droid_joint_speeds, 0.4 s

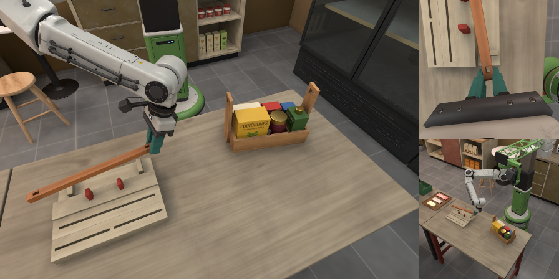R joints 58 88 -119 119 -121 82 142, 675 -101 83, 11 -35 -93, -95 -30 0, 19. Torso joints 500. Base. Camera 1107 -31 571, -64 14 -75, 23 97 -1

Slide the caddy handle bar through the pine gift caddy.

[0.12, 0.21, -0.07, 0.25, -0.16, -0.26, -0.50, 0.99, 0.000, 0.000, 0.000, 0.000]
